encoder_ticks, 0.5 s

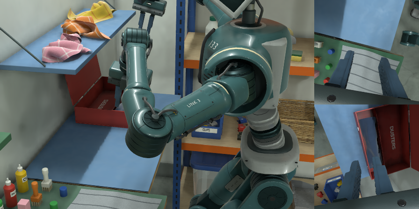R joints 122 61 -89 117 -73 102 -32, 393 -253 372, 22 -1 -97, 97 -1 22, 20. L joints 80 59 -56 133 -83 98 -17, 350 185 278, 19 -19 -96, -98 0 -19, 40. Torso joints 385. Base. Camera 58 1268 799, 17 -89 -42, -98 -19 0
3438,2737,1040,3374,1212,3211,1687,20,2963,2720,1410,3564,1100,3168,1850,40,385,0,0,2048

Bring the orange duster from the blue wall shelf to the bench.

3474,2661,1034,3277,1217,3222,1674,20,3070,2549,1390,3515,1057,3200,1960,40,387,0,0,2048
